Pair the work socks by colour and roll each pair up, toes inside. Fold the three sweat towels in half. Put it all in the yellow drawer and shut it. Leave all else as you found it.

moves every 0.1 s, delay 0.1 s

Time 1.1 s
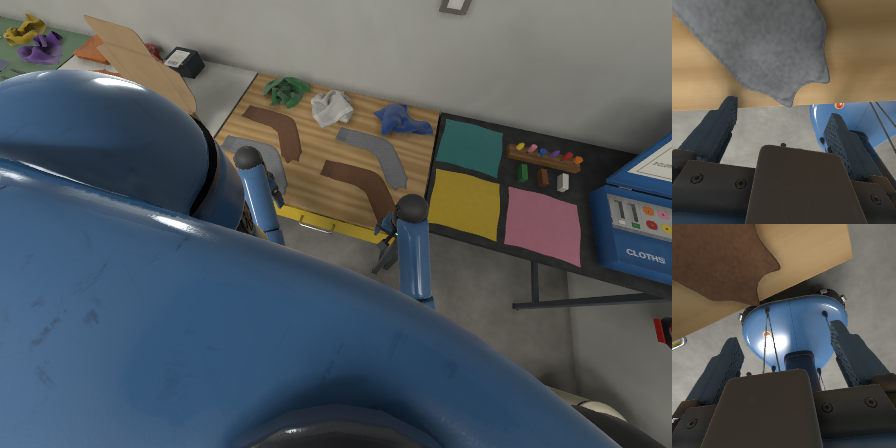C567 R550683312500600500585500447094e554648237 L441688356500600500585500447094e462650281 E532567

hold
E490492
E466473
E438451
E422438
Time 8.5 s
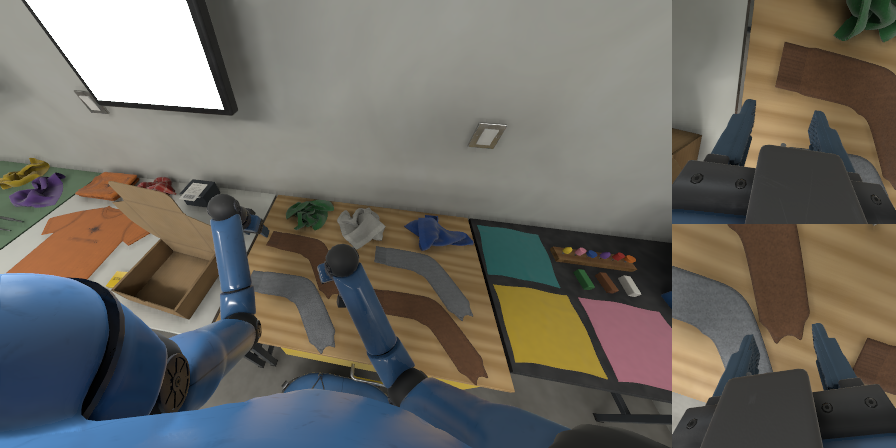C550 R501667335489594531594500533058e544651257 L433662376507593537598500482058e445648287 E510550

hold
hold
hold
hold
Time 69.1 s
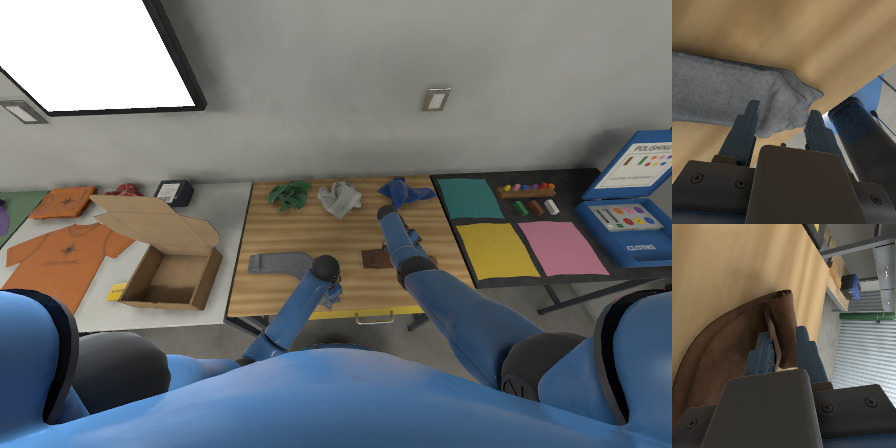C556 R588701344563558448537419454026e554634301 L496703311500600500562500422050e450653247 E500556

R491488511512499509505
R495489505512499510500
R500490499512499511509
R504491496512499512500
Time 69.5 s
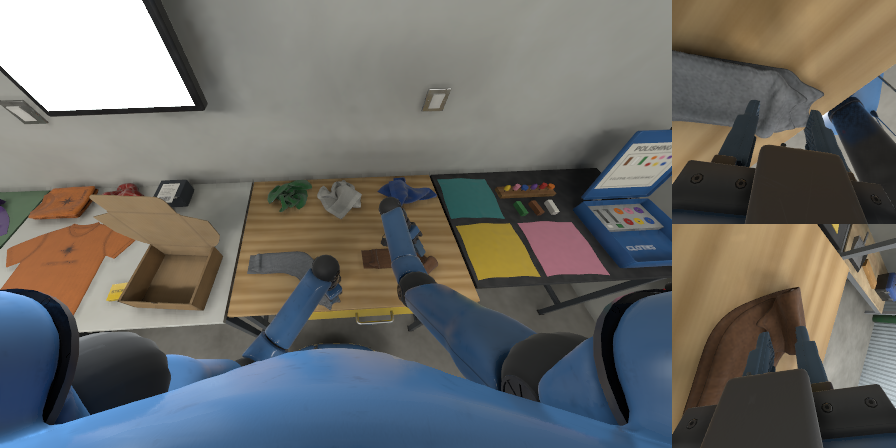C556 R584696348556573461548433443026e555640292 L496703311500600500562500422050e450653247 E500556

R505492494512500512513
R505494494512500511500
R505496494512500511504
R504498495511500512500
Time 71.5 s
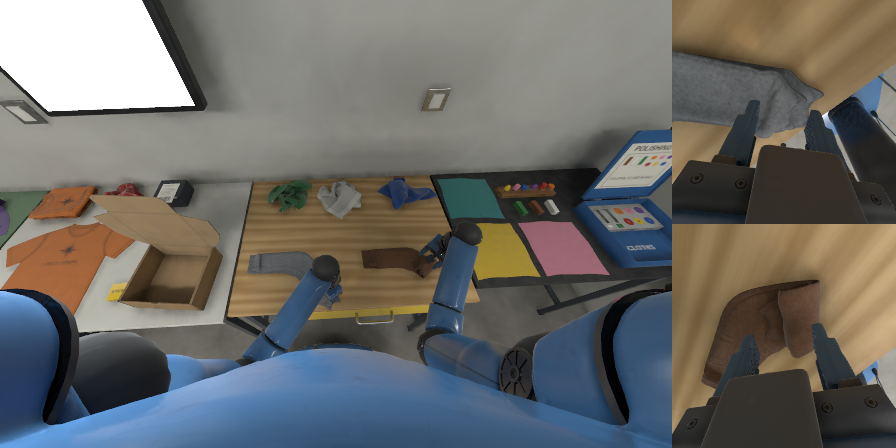C556 R590695341489599512567517428058e564651262 L496703311500600500562500422050e450653247 E500556

R506502493506501505500
R508503490508503507497
R509504489510504509500
R507504490511504509500
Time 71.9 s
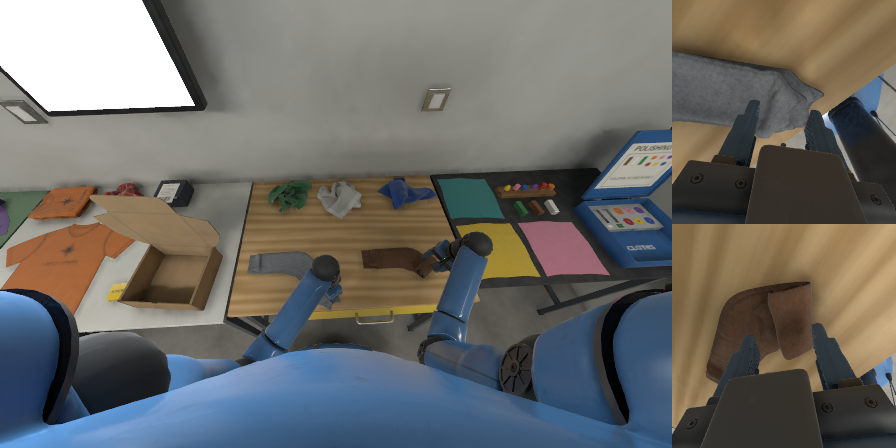C556 R593696337481596522563529428058e564652258 L496703311500600500562500422050e450653247 E500556

R506504493512503509500
R504506496512503510500
R502507499511504509500
R500507500507503506500
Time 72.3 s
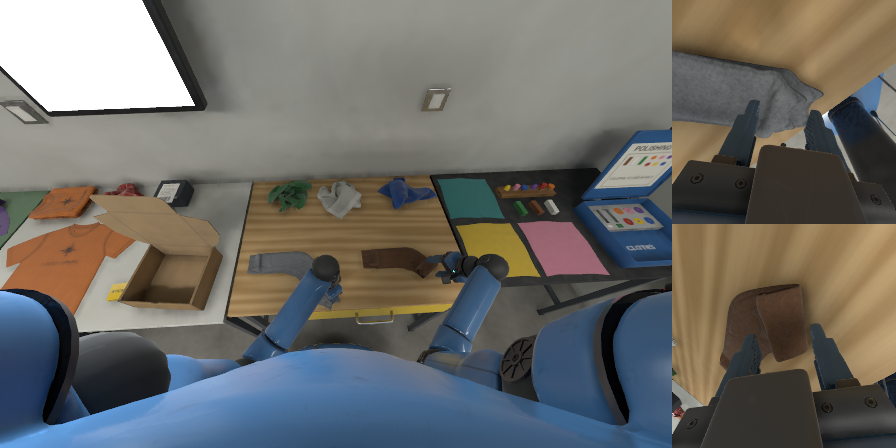C556 R595699335469586540553551433055e562653251 L496703311500600500562500422050e450653247 E500556

R498508501504501503500
R496510504
R496510506
R496508506
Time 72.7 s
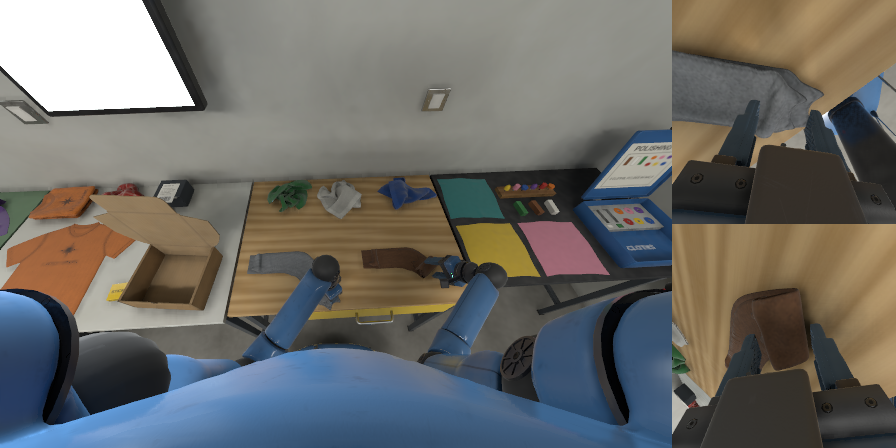C556 R594703336466582545550557435055e561653250 L496703311500600500562500422050e450653247 E500556

R496506505
hold
hold
hold
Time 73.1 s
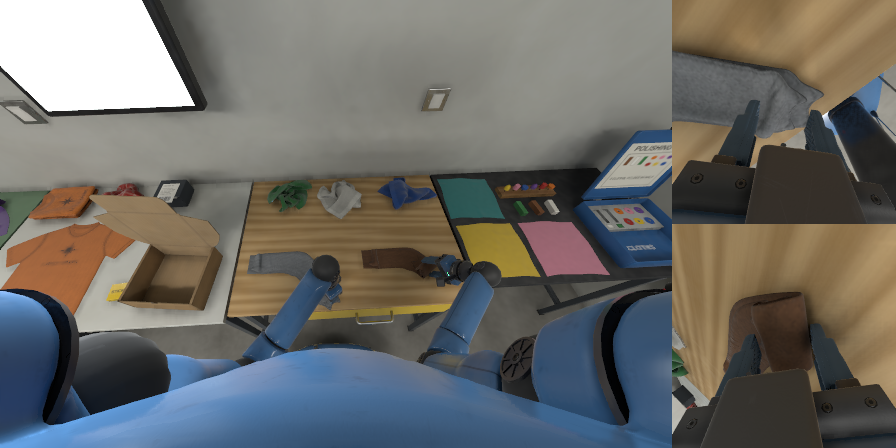C556 R593705338466582545550557435055e561653250 L496703311500600500562500422050e450653247 E500556

R500500499500500501491
R501501499500500501482
R501501499
R501501499500500500473
R501501499
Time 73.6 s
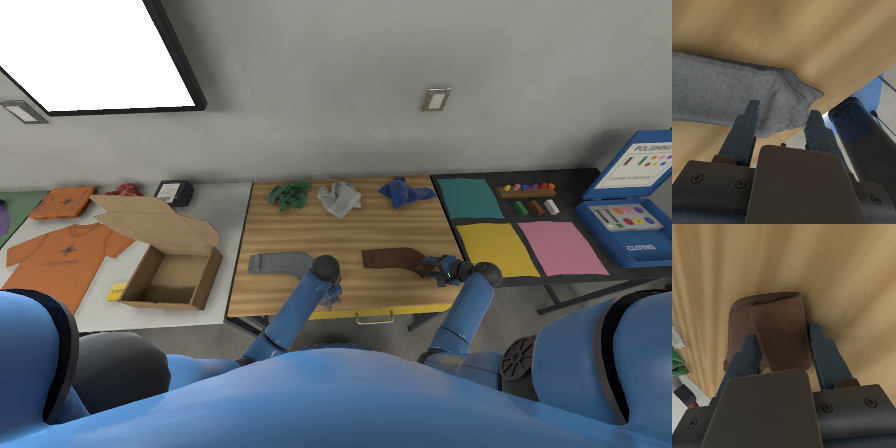C556 R593705337465582545550557435041e561653250 L496703311500600500562500422050e450653247 E500556

R501501499500500500490
R501501498500500500490
R501501498
hold
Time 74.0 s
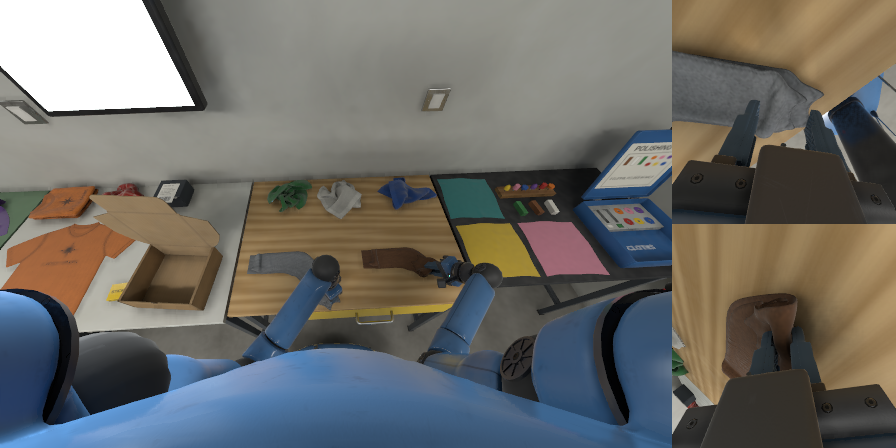C556 R593706337465582545550557435017e561653250 L496703311500600500562500422050e450653247 E500556

hold
R500500500500500500491
hold
R500500500500500499495
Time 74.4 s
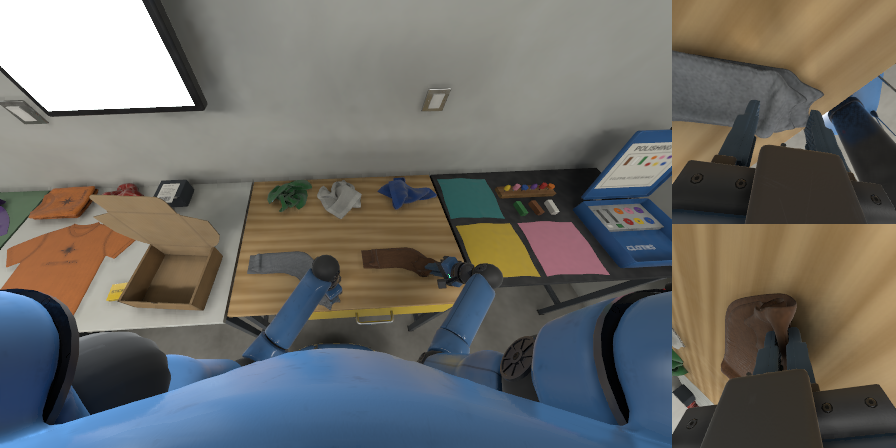C556 R594706337465582545550557435009e561653250 L496703311500600500562500422050e450653247 E500556

R500500500500500499495
R500500500500500500500
hold
hold
hold
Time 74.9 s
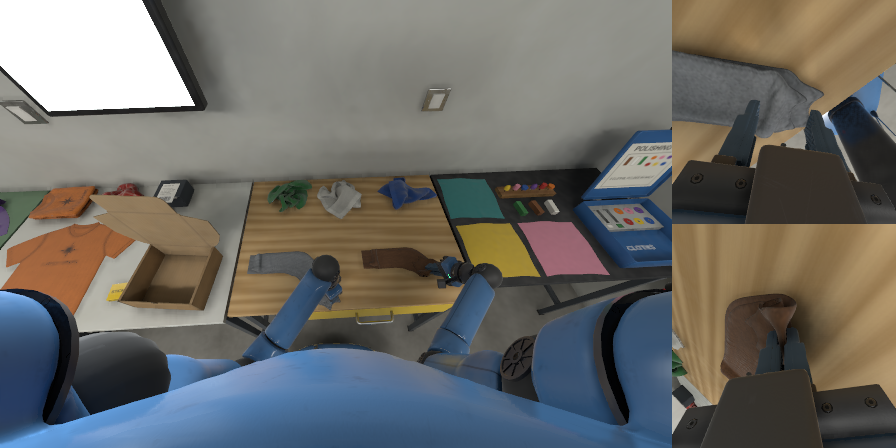C556 R594706337466582545550557435008e561653250 L496703311500600500562500422050e450653247 E500556

R500497500497500498500
R500494500494500495500
R499492501491500492500
R498490502489500490500
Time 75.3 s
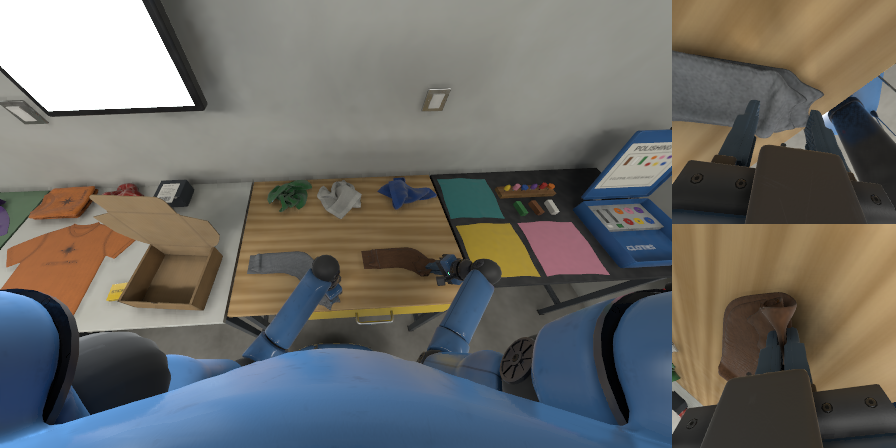C556 R594704337470587540553550431008e561653251 L496703311500600500562500422050e450653247 E500556

R498489503488500488500
R498491503487500488500
R498493503487499489500
R498495503488499489500
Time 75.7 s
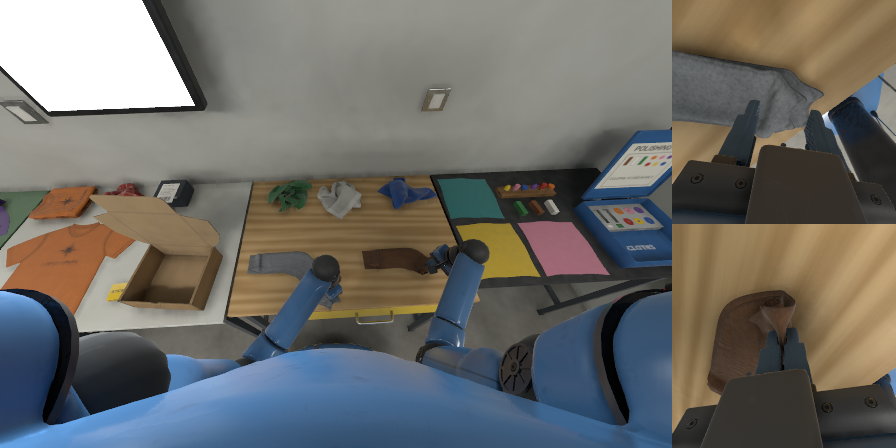C556 R593700338486596522560526424008e562653254 L496703311500600500562500422050e450653247 E500556

R497497503488498488500
R497497504488497488500
R496497504489497488500
R496497505489496488500
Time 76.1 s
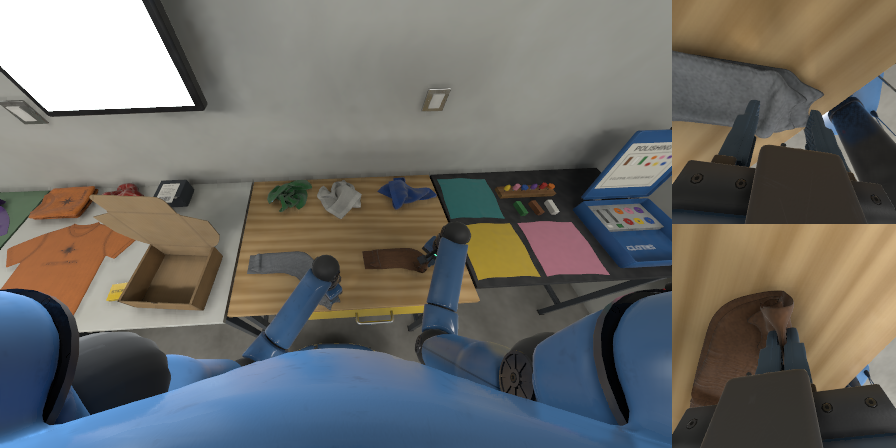C556 R591699340506600502565498424008e563651263 L496703311500600500562500422050e450653247 E500556

R496497505488496488500
R495498505488497488500
R495498505489497488500
R495497505489496488500
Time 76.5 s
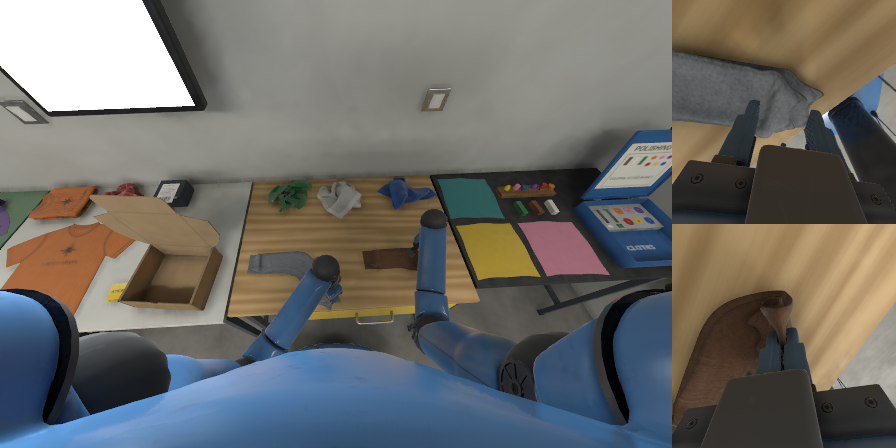C556 R590698342522597487566475429008e562650270 L496703311500600500562500422050e450653247 E500556

R495497505490495487500
R495498505490494487500
R494500504491494488500
R494502505492493488500
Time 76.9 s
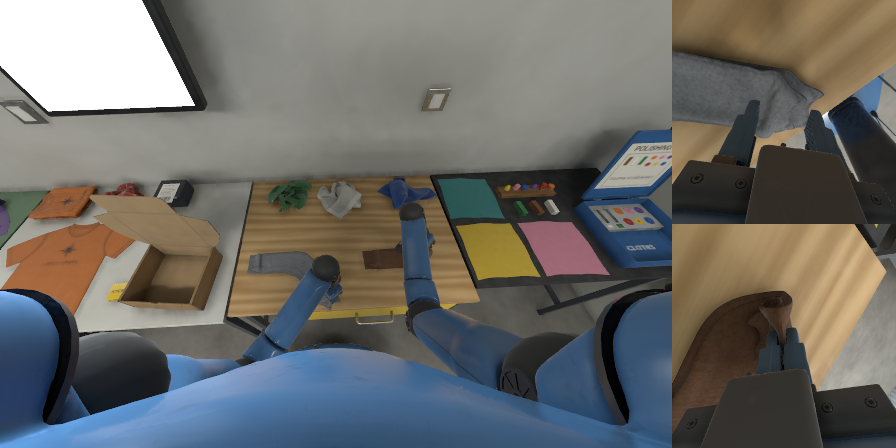C556 R587697344542587475564452440007e559647278 L496703311500600500562500422050e450653247 E500556

R494503505492492487500
R494503505492492487500
R494505504492492488500
R493506504492492488500
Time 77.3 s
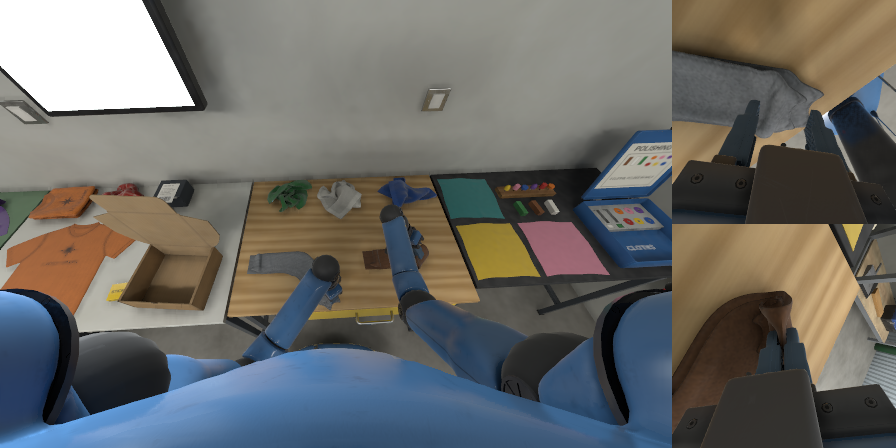C556 R585698346561574471559433455007e555645284 L496703311500600500562500422050e450653247 E500556

R493508503492492487500
R494509503492492488500
R495508503494494491500
R496506502496496494500
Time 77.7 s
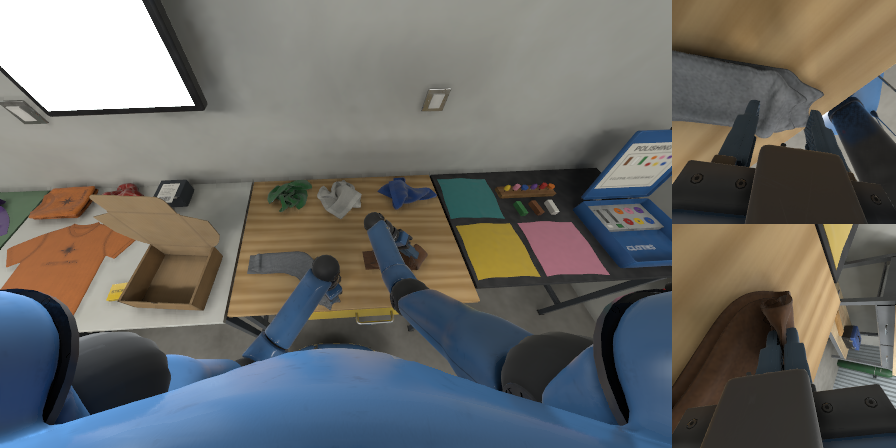C556 R582702348577557471550419471007e550641290 L496703311500600500562500422050e450653247 E500556

R499504501498497497500
R500501500
R500500499500500500500
hold
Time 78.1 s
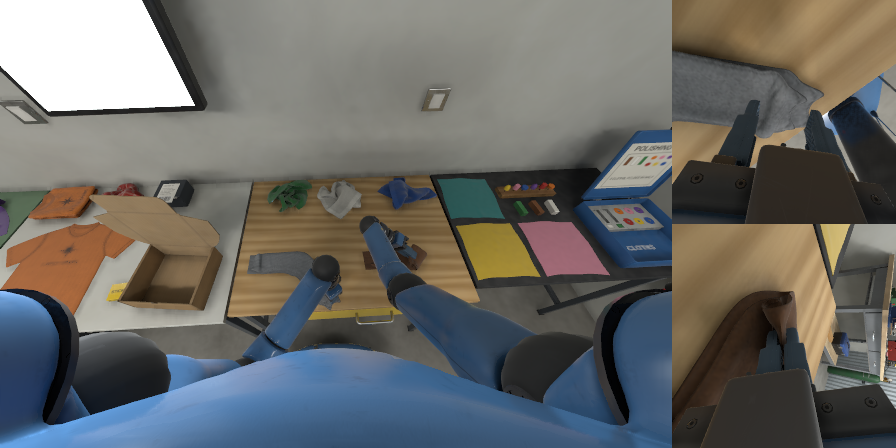C556 R581704348580554472548416474007e548639293 L496703311500600500562500422050e450653247 E500556

hold
hold
R501499499500500500506
R502497499500500500512
R502496499
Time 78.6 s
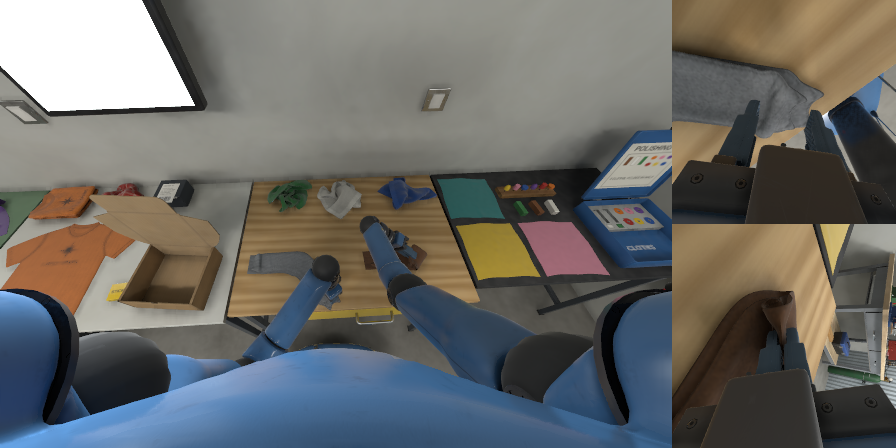C556 R582703348580554472547416474007e548639292 L496703311500600500562500422050e450653247 E500556

R502496499500500500519
R502497499
R500496499
R494494502502499503500
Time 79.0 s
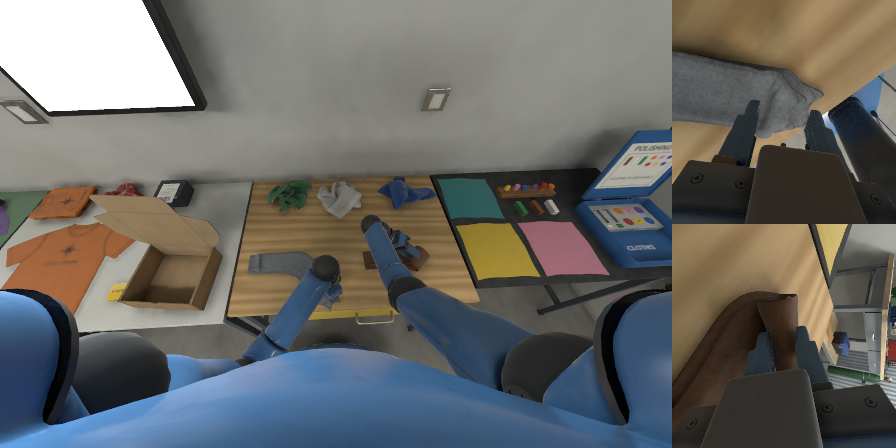C556 R582702348580554472548416474026e548640291 L496703311500600500562500422050e450653247 E500556

R488491506504499506500
R486488508507499510500
R488488507509498513506
R494489503508499514500
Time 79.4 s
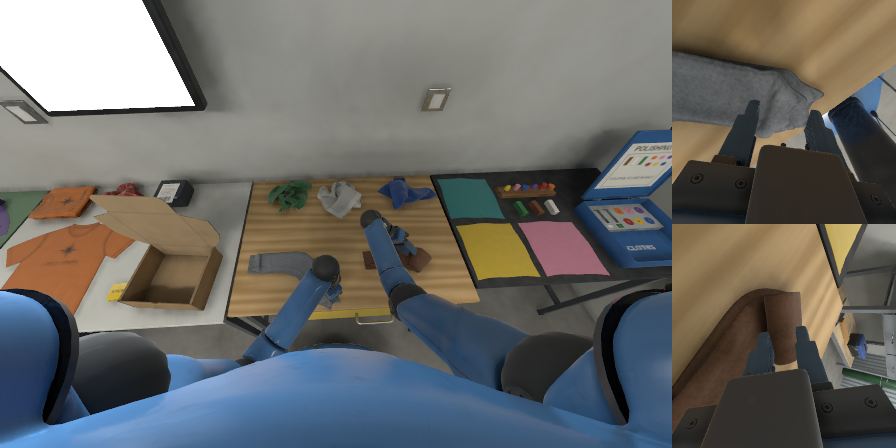C556 R577698350573565478558425468026e549643287 L496703311500600500562500422050e450653247 E500556

R500489499507501515511
R505491497507501516500
R506492497507501515504
R507493497507501515500
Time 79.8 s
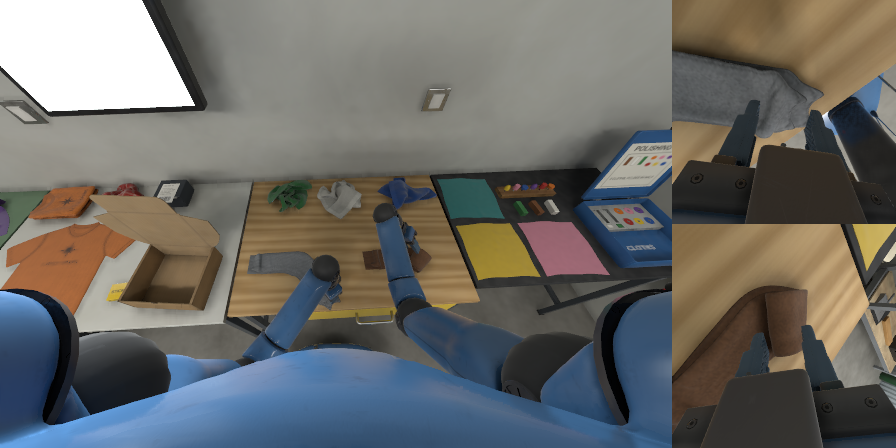C556 R578693350555582487573445460041e553647279 L496703311500600500562500422050e450653247 E500556

R507495496507501515505
R506498496507501515500
R505500497506500516505
R505501497505500516500
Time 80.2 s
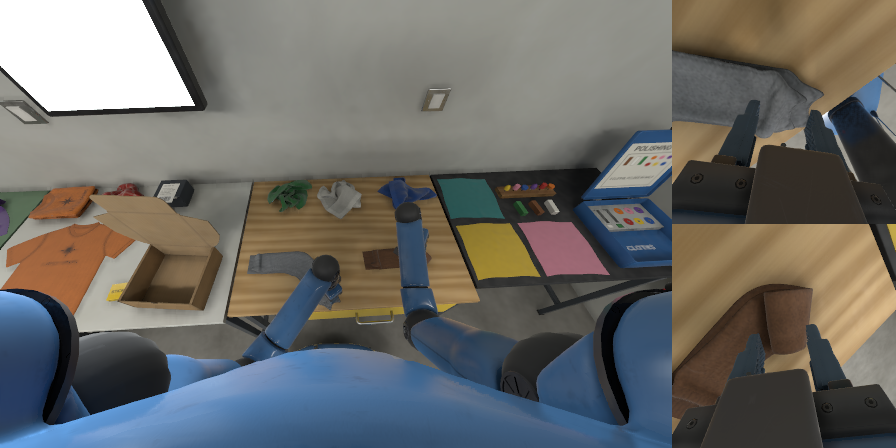C556 R580691348534594496583468455051e557649273 L496703311500600500562500422050e450653247 E500556

R505502498504501516504
R504503498503501517500
R504502497504500517505
R505503497504500516500
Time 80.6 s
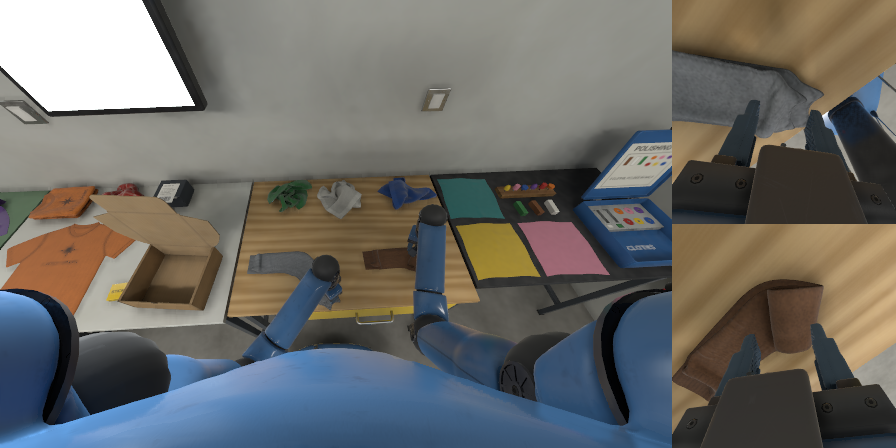C556 R582692347509600502588493453060e561650270 L496703311500600500562500422050e450653247 E500556

R505505498503501516500
R503504498503501513500
R502503499503500508500
R501502500501500504500
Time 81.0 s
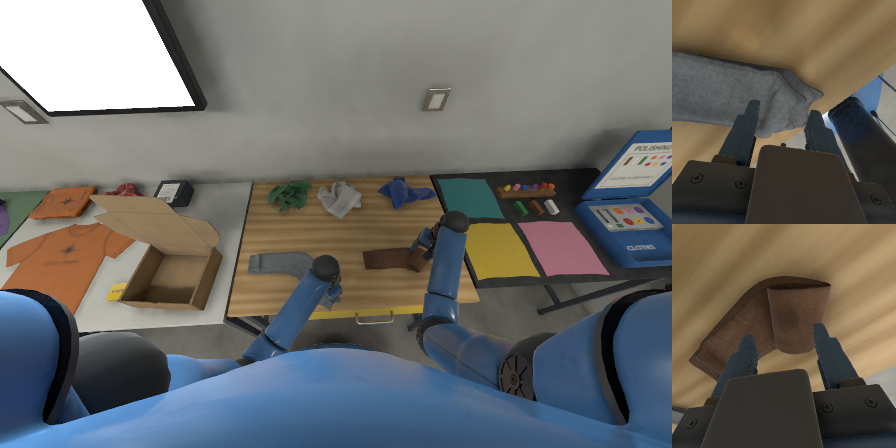C556 R584694346487599508587515452060e564650268 L496703311500600500562500422050e450653247 E500556

R500500500500500501503
R500499500500500500500
hold
hold
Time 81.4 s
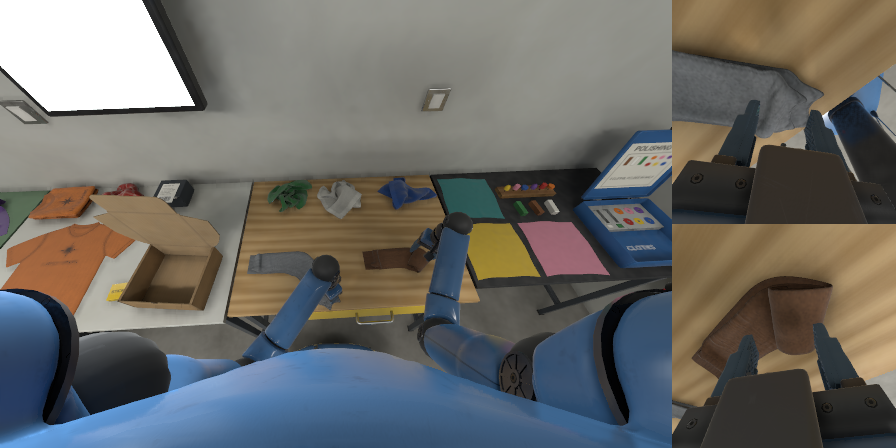C556 R584694346485599508586517452063e565650268 L496703311500600500562500422050e450653247 E500556

hold
hold
R502502498502501502500
R505504496503503505500
R507506494505505509500
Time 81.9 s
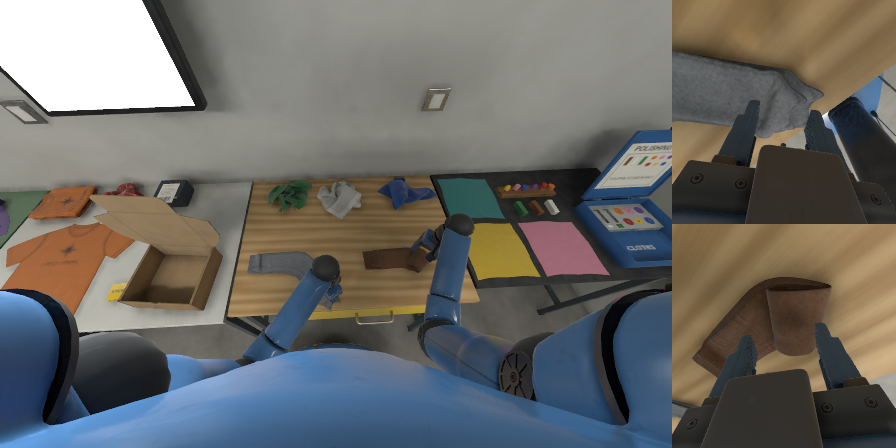C556 R585695346483598510585520452063e565650267 L496703311500600500562500422050e450653247 E500556

R508508493507506511500
R506509495507507511500
R504509498507506510500
R501509500505504507500
